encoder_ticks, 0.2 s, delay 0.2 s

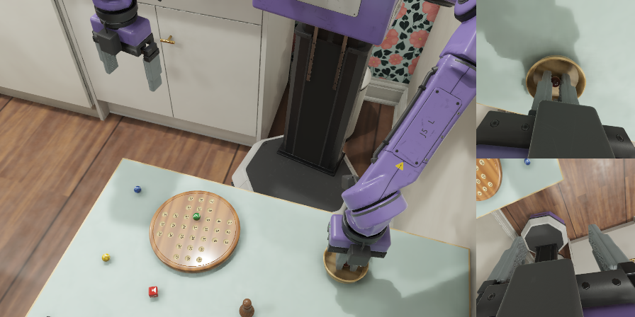R joints 153 2 7 92 15 -73 28, 534 -213 220, 0 0 -100, 0 -100 0, 94. L joints 119 19 18 73 -16 -60 51, 599 282 22, 0 0 -100, 36 -93 0, 15. Torso joints 748. Camera 1007 275 778, -55 -30 -78, -48 88 0
3793,2067,2123,3091,2223,1217,2365,94,3397,2264,2250,2884,1863,1367,2629,15,748

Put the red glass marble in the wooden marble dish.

3793,2067,2123,3091,2222,1217,2365,94,3395,2263,2249,2883,1862,1371,2628,30,748
